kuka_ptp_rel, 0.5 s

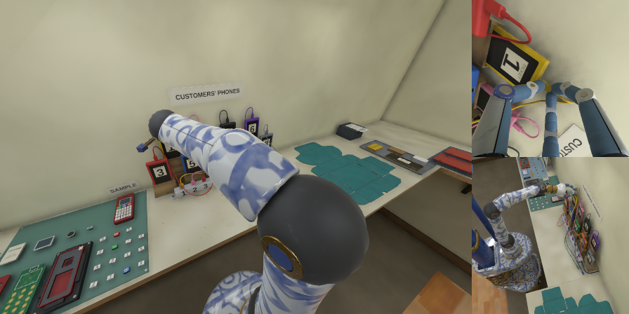R joints -4 -4 14 101 -41 23 47, 611 109 272, 92 1 -39, 39 -1 92, 10, tips 0 -18 145, 7 6 146, -8 6 146. Torso joints 293. Base. Head -26 35. Camera 18 112 515, 74 -36 -57, -44 -90 0

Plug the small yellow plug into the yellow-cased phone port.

PTP_REL {A1 -2.08, A2 6.60, A3 -2.28, A4 -17.02, A5 22.88, A6 22.66, A7 -23.46}
GRIP(4.6)
SET_thumb({thumb_x 0.0, thumb_y 1.1, thumb_z 0.3})
SET_index({index_x -1.3, index_y -1.2, index_z -1.3})
SET_middle({middle_x 1.6, middle_y -1.2, middle_z -1.0})
